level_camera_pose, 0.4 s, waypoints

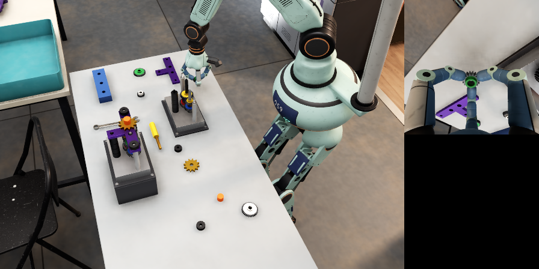R -14 1111 1281, 0 100 0, -79 0 -61, 23, tips 0 -20 131, 16 9 131, -16 10 131. Base. Camera 1147, 0 75 67, 100 -1 0
R497778570500600500421500439023t500500500i500500500m500500500 B500500500

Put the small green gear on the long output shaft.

R501753552500600500412500452008t500503498i494497497m506497497
